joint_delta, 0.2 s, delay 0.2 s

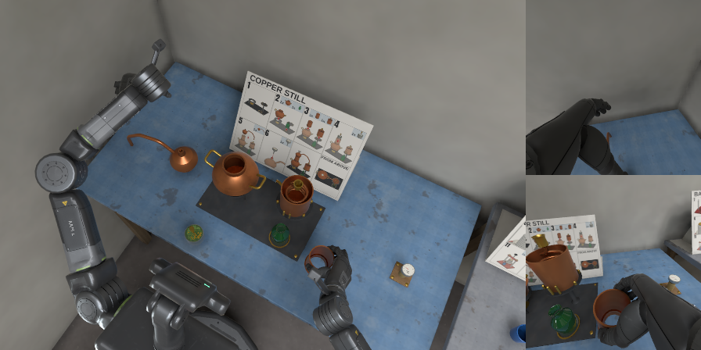R joints 124 80 -91 140 67 -62 105, 477 -207 148, 24 59 -77, 92 -39 -1, 62, tips 16 9 125, 21 85 125, 4 87 126, -13 82 122, -28 83 109. L joints 150 42 -116 67 -105 107 -59, 626 451 307, 38 5 -92, 23 -97 4, 96, tips 15 20 118, 21 -114 120, 4 -114 121, -13 -115 117, -28 -112 97. Torso joints 106. Base. Camera 146 -206 1294, 38 21 -90, 49 -87 0

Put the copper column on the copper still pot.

R581349565477629446515485t501524497i499488499m500492499r500496500l500500500 Lt500500500i500501500m500500500r500500500l500500500 B500500500
